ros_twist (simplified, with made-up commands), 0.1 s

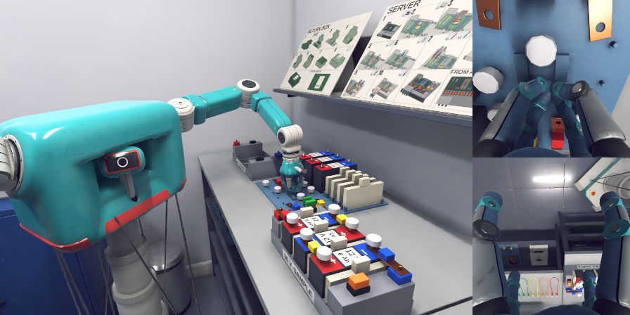R 388 -433 1275, 0 0 -100, 0 100 0, 126, tips 0 -73 123, 72 0 123, 0 72 123, -72 0 123. L 392 453 884, 4 3 -100, 3 -100 -3, 0, tips 0 4 122, 5 0 123, 0 -5 122, -5 0 122. Base. Camera 703 -416 1341, -51 80 -32, 86 51 -7

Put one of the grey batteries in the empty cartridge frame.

right_twist: {linear: {x: 0.000, y: 0.000, z: 0.000}, angular: {x: 0.00, y: 0.00, z: 0.00}}
right_gripper: {position: 0.126}
right_thumb: {thumb_x: 0.000, thumb_y: 0.000, thumb_z: 0.000}
right_index: {index_x: 0.000, index_y: 0.000, index_z: 0.000}
right_middle: {middle_x: 0.000, middle_y: 0.000, middle_z: 0.000}
right_ring: {ring_x: 0.000, ring_y: 0.000, ring_z: 0.000}
left_twist: {linear: {x: 0.012, y: 0.009, z: 0.100}, angular: {x: 0.00, y: 0.00, z: 0.00}}
left_gripper: {position: 0.000}
left_thumb: {thumb_x: 0.000, thumb_y: 0.090, thumb_z: 0.110}
left_index: {index_x: 0.060, index_y: 0.000, index_z: 0.180}
left_middle: {middle_x: 0.000, middle_y: -0.064, middle_z: 0.195}
left_ring: {ring_x: -0.067, ring_y: 0.000, ring_z: 0.188}
cmd_vel: {linear: {x: 0.000, y: 0.000}, angular: {z: 0.00}}
